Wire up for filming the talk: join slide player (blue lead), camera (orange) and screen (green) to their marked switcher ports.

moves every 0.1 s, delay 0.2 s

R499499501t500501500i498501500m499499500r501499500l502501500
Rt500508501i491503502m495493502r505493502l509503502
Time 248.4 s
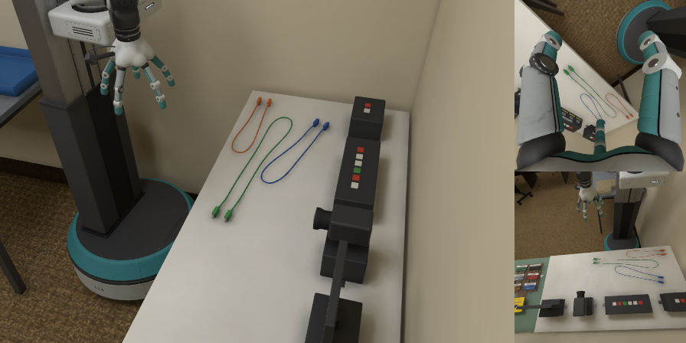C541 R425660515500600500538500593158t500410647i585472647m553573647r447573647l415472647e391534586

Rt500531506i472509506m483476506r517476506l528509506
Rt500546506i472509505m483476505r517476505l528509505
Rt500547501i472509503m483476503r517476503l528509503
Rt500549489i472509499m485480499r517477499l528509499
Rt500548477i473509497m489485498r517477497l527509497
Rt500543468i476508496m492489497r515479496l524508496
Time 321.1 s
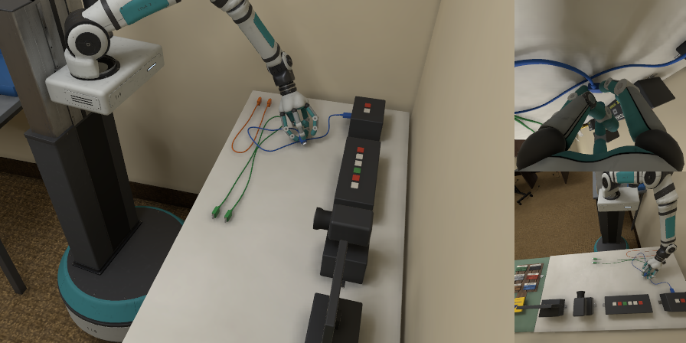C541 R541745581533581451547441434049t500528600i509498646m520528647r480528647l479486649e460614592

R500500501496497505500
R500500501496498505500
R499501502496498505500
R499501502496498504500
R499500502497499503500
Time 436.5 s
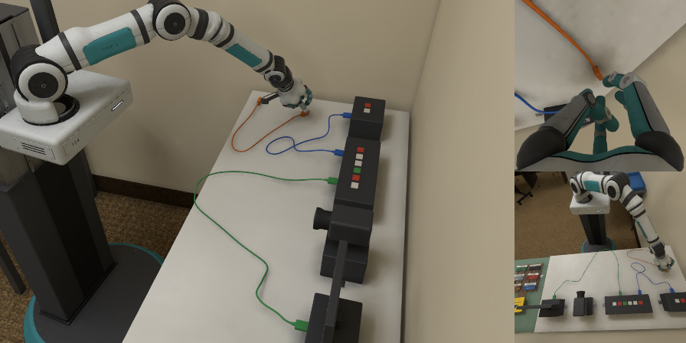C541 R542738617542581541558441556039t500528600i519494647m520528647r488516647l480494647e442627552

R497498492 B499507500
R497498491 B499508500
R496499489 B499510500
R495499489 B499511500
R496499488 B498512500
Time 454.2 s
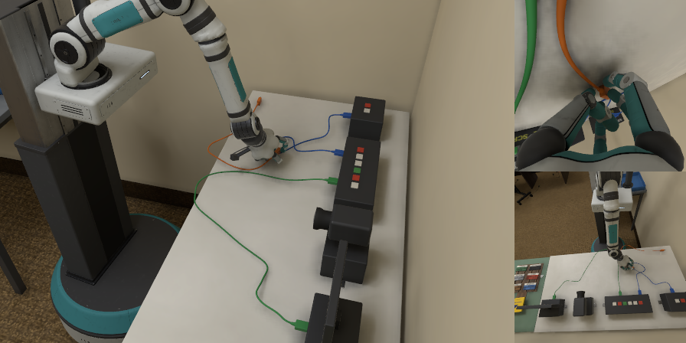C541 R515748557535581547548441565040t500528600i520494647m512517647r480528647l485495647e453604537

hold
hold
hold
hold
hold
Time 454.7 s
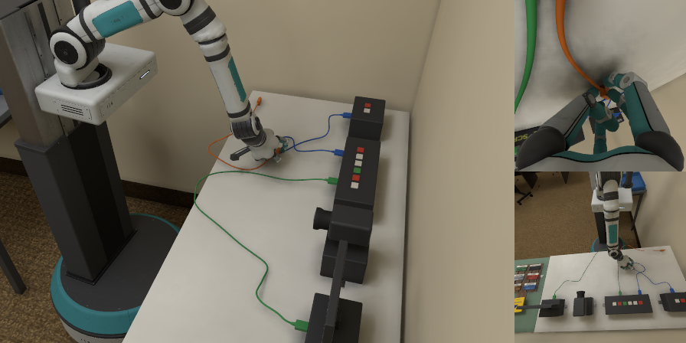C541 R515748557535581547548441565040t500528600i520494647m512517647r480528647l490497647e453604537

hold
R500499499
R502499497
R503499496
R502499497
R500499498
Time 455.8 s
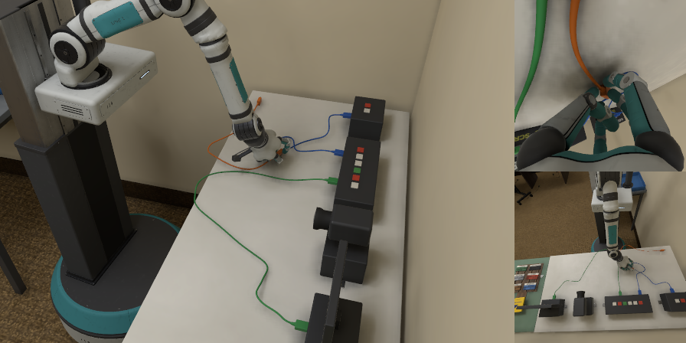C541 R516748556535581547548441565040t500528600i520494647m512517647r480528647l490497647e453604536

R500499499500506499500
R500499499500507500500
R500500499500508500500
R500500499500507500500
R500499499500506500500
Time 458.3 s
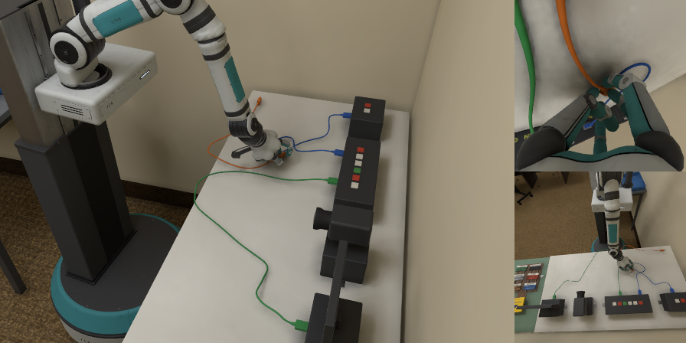C541 R519748554544581540560441554040t500528600i515495647m512517647r480528647l492497646e453603538

Ri487504495l504501497
Ri484504493l507501496
Ri482504491l510500494
Ri481504488l515499492
Ri483503488l519498490
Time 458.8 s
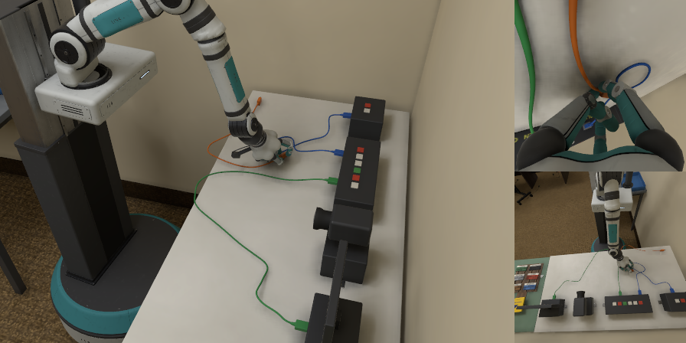C541 R519748554544581540560441554040t500528600i507498647m512517647r480528647l489499647e453603538

Ri487502491l523497487
hold
hold
hold
R499494499
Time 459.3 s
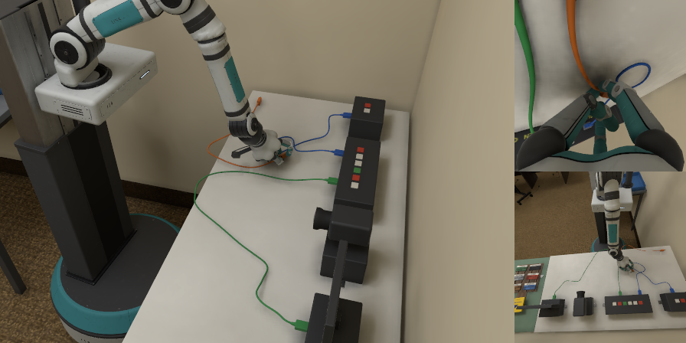C541 R519748554544581540560441554040t500528600i508497647m512517647r480528647l491498647e453603538

R499488499
R499484496501502501500
R500484494502504502500
R500487493502504501500
R499491494502504501500
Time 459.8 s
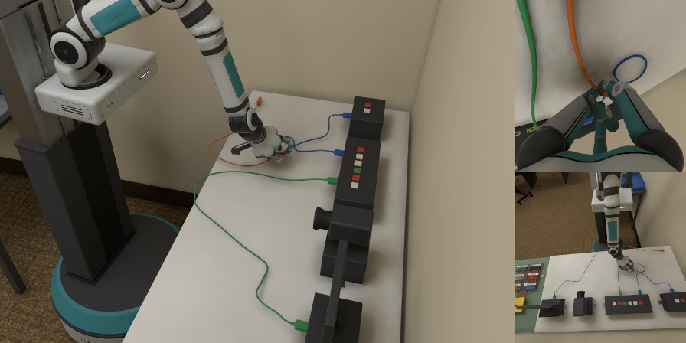C541 R519743553543581539562441552040t500528600i509497648m512517647r480528647l492497647e451600538

R499495496
hold
hold
hold
R500490495501502501500
R502483489503506502500
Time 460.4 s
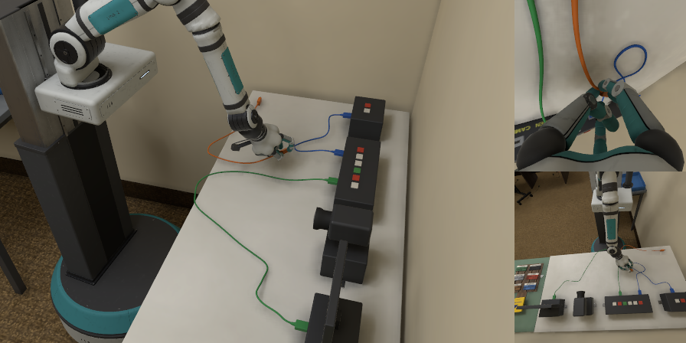C541 R519740551544581539565441548040t500528600i509497648m512517647r480528647l492497647e449597537

R506484477508514504500
R511489466512521506500
R513494459514524506500
R513496458515525505500
R512498458516526504500
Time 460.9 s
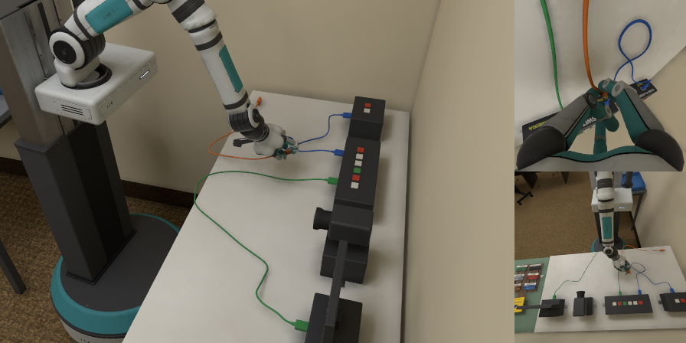C541 R522734542547579539576441528040t500528600i509497648m512517647r480528647l492497647e446595533

R512500458517526502500
R512504458517526500500
R512507459516525499500
R514510463513522498500
R517512469510518497500
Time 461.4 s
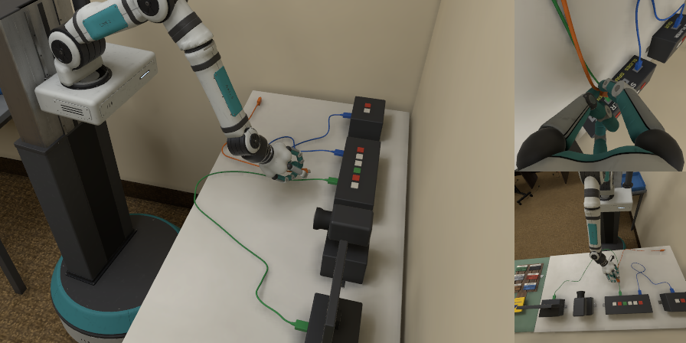C541 R530735519561571536579447471040t500528600i509497648m512517647r480528647l492497647e446602520

R518511480506511498500
R518508488
R516505494500501499500
R513503496
R507501498
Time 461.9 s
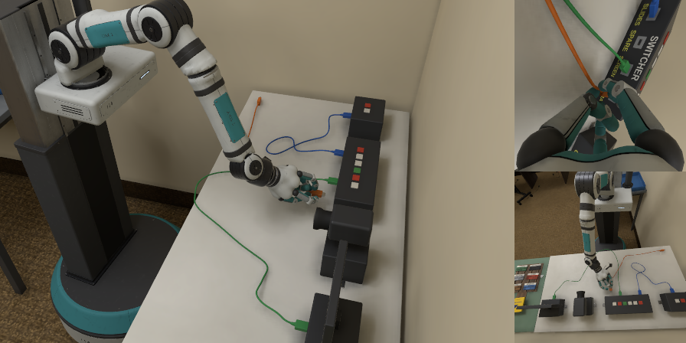C541 R540740505571564530567452443040t500528600i509497648m512517647r480528647l492497647e449614513

R501499499500500500500
hold
R499498500
hold
hold
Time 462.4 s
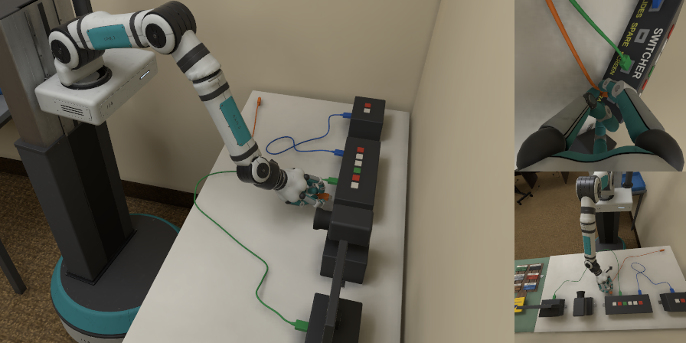C541 R544741503572563530566452443040t500528600i509497648m512517647r480528647l492497647e450617513

R500497497501499497500
R500495495502498495500
R500496496
R502497498
R503498500
R503499500
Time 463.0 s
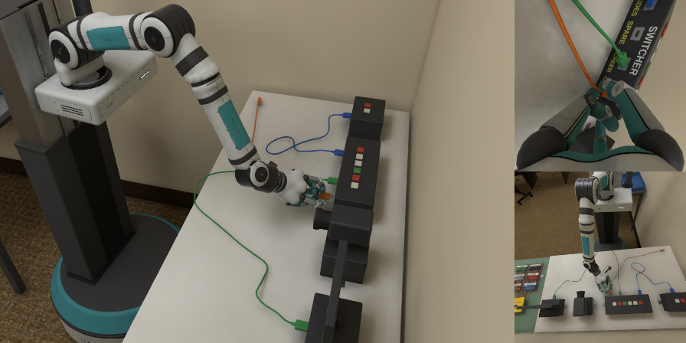C541 R544740502574560532565450443040t500528600i509497648m512517647r480528647l492497647e449618512

R502499499
R502499499
R503499499
R503499499
hold
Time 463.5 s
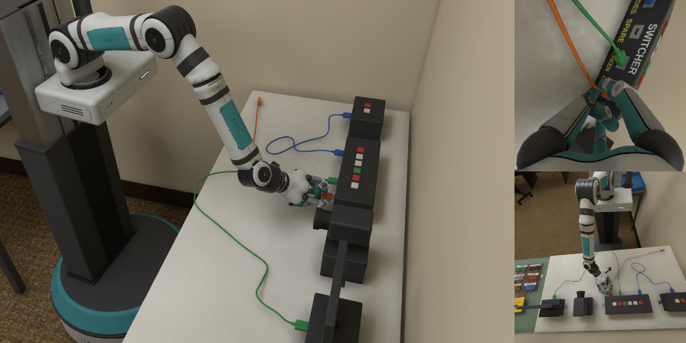C541 R546740502574560532565450443040t500528600i509496648m512517647r480528647l492496647e450619512

R502498499
hold
hold
R503498498498501498500
R506497498494502497500
R507496499489503497500
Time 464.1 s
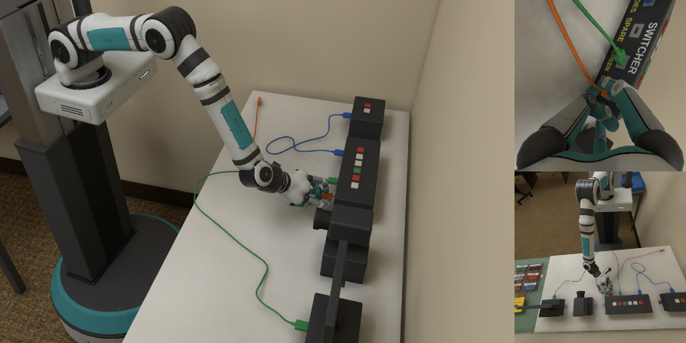C541 R547740502573560532565450443040t500528600i509494648m512517647r480528647l492494647e450619512

R507495500484503498500i494511494l503510497
R507495500482503499500i492516492l503517495
R507496500483503500500i491514491l505521492
R507496499489502500500l506521490
Rl508521490
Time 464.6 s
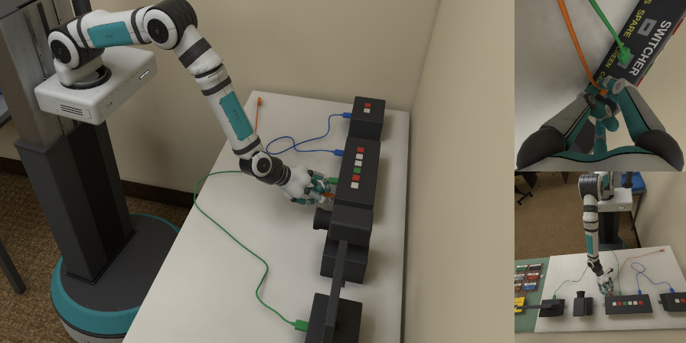C541 R548740501576563516562437453040t500528600i511495648m512517647r480528647l493494647e451615517

Rl510520489
R508495496
R508495496499501498500
R509496496497501498500
R510497496495501497500
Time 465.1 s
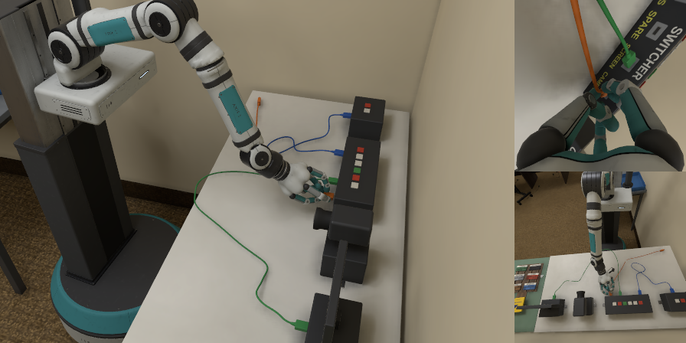C541 R547740502575565509563434458040t500528600i512502646m512517647r480528647l493499645e451613520

R511497496494501497500
R513497496493502497500
R514497495493502497500
R516496494495502497500l502498500
R516495494497501497500l504497500
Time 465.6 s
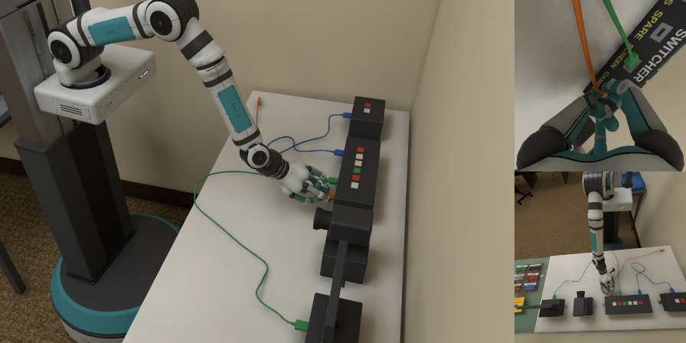C541 R548740502576565504561430463040t500528600i512502645m512517647r480528647l493499645e452613521

Rl505497500
Rl508503498
Rl509508495
Rl510513492
R510498497
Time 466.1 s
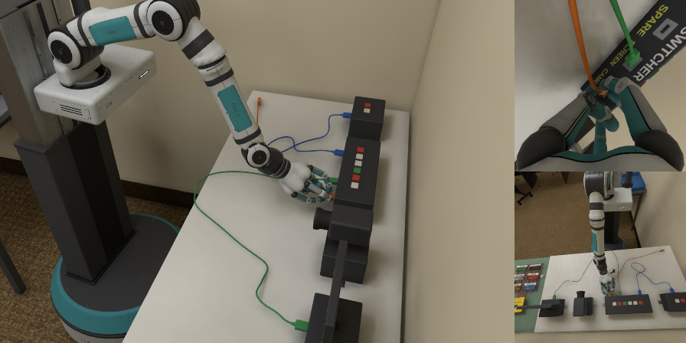C541 R549740501577563501560428465040t500528600i512496646m512517647r480528647l493493648e453613522

R506498498
R503497499
R499497500
R496496500l502502498
Ri490507493l504502496
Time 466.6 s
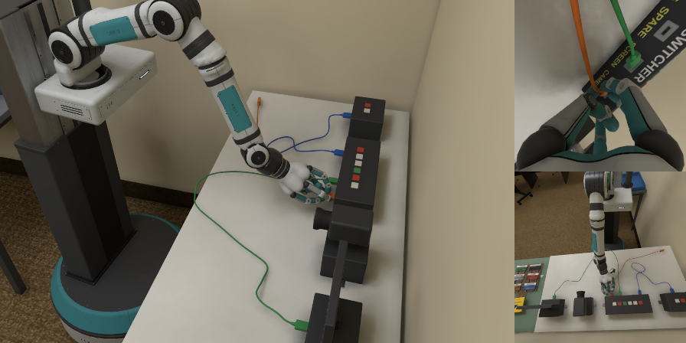C541 R548740502577563500559428465040t500528600i512500646m512517647r480528647l492497647e453613522

Ri491508492l506500495
Ri491509492l508500494
Ri492510492l511499493
Ri506499499m508511500l496496499
Ri511495501l489496501
Ri510493500l488498501
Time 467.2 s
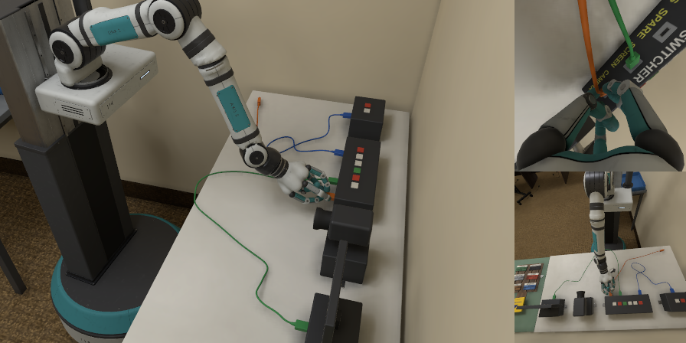C541 R548740502578563500559427465040t500528600i512504645m512518647r480528647l492498645e452612522

Ri511492501l488499500
R498500500i504495501l492498501
Ri500497501l496499501
Ri497498501l499499502
hold
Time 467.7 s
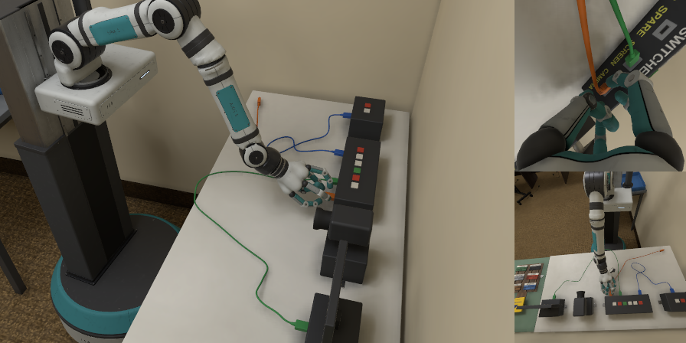C541 R548740502578563500559427465049t500528600i524496645m520528647r480528647l479494645e452612522

hold
Rl501500500
hold
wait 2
R491493501i500499500
R483486504500499500500
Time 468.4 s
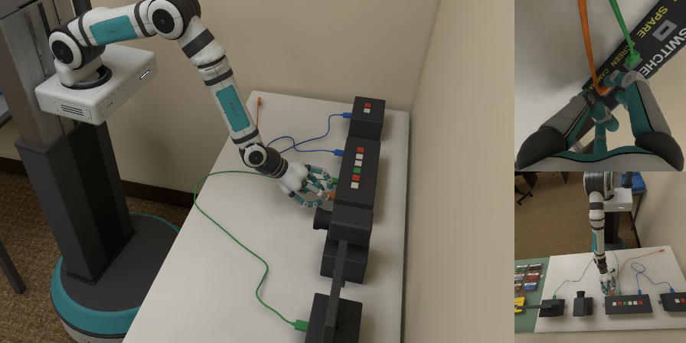C541 R548740502578563500559427465049t500528600i522494646m520528647r480528647l478493647e452612522

R477482512499495501500
R476482523499491501500
R479486537498485502500
R483490548498480503500
R486493553497478503500
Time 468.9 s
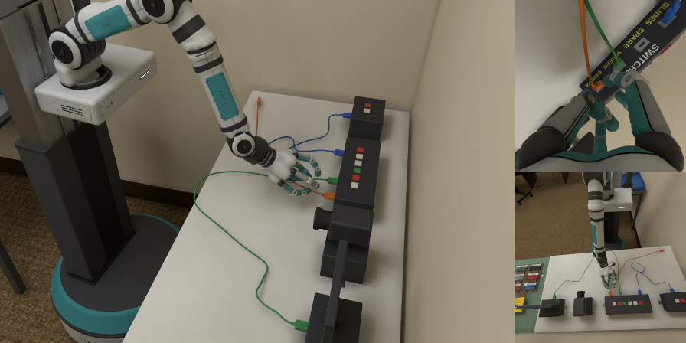C541 R538732509577564506562427472049t500528600i521493646m520528647r480528647l478493647e448603524

R486494553497477503500
R486495553497477502500
R485495554497477502500
R485496554496477502500
R486497553496477501500
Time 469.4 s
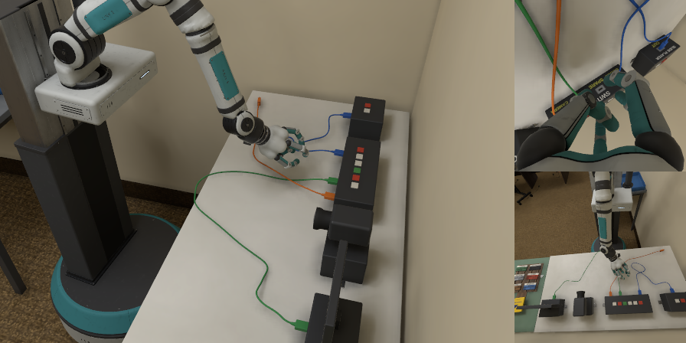C541 R530730539566569532571430505049t500528600i521493646m520528647r480528647l479493647e446595532

R486498553497477501500
R486498553497477501500
R486498553496478500500
R485498554496478500500
R485499554496477500500
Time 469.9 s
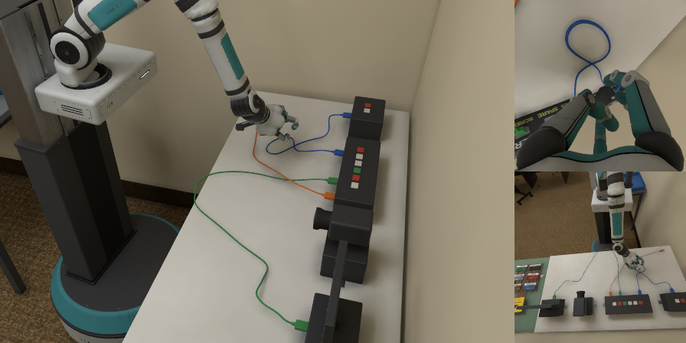C541 R522729569546573550563433539049t500528600i522493646m520528647r480528647l479493647e447592543

R486500554496477499500
R486501554497477498500
R485502554497477498500
R485503554496478498500
R486504553496478498500
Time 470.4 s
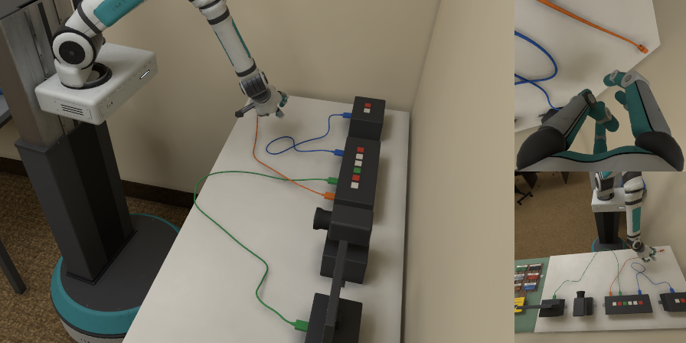C541 R514730600523577560538436567049t500528600i522493646m520528647r480528647l479493647e448593558

R486505552497478498500
R487506550498479498500
R489507543499482498500
R490508533499486498500
R493509518499492498500
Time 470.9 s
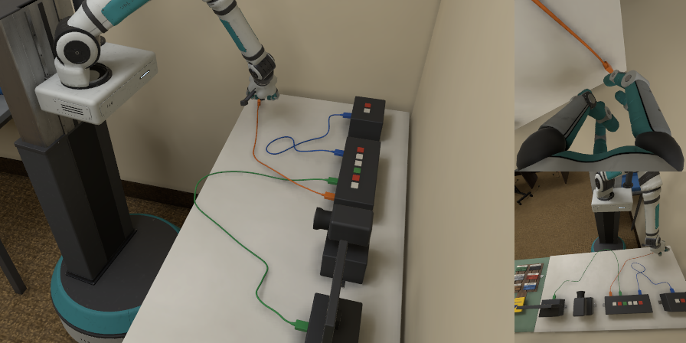C541 R507733629502580560505441580049t500528600i522493646m520528647r480528647l479493647e449598574

R497510507500497499500
R499507500
hold
hold
hold
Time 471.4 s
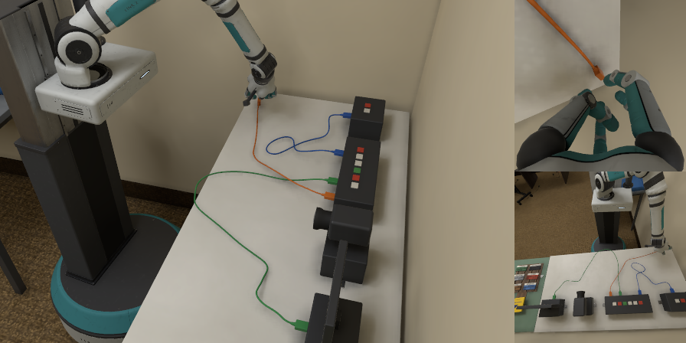C541 R505738636497581559496441581049t500528600i521493646m520528647r480528647l479493647e451603580

Ri498501500r506491500l502501500
R499499500r508488500
hold
Rl501500500
hold
hold
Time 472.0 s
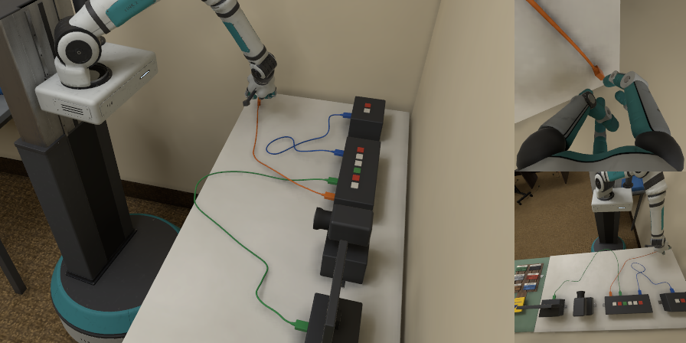C541 R505738636497581559496441581041t500528600i520494646m520528647r486519647l480494647e451603580

hold
hold
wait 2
R499512500500501500500
R499525500500503500500
R499524500
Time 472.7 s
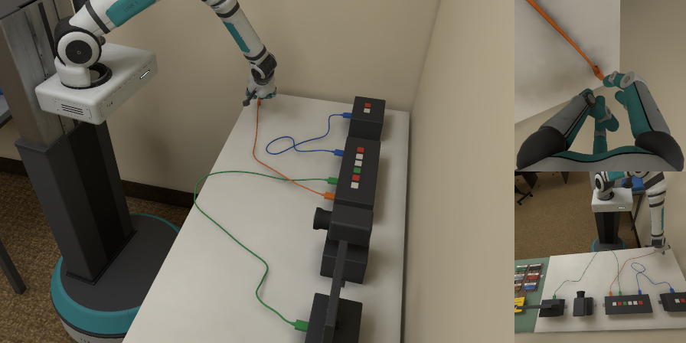C541 R505738636497581559496441581039t500528600i520494646m520528647r488516647l481494647e451603580

R499513499
R498506499
R497501500
R496499500
R495498500
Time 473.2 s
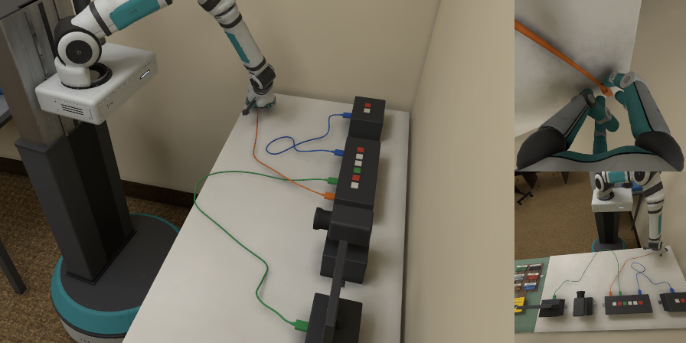C541 R505748636498581559498441581039t500528600i520494646m520528647r488516647l481494647e454610581

R496498500
R497498500
R498499499
R498499499
hold
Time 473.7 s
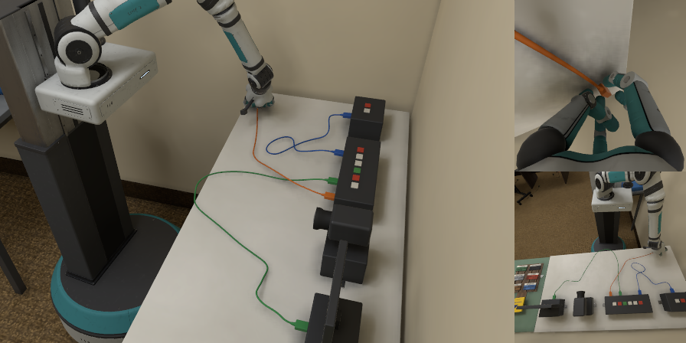C541 R503748636498581559498441581039t500528600i520494646m520528647r488516647l481494647e454610581

hold
hold
hold
hold
hold
